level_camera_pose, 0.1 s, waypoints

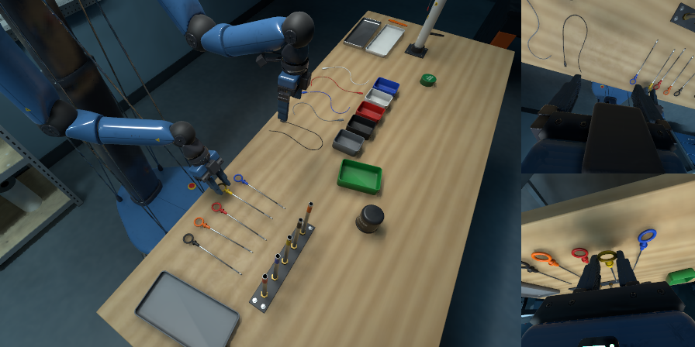R -131 793 497, 43 87 -25, 56 -4 83, 31. L 85 568 641, 0 100 0, -45 0 -90, 94. Camera 844, 0 82 57, 100 0 0
R467698374543587475556496583031 L521642410500600500455500410094

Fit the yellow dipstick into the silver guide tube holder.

R468687373543588479563488577000
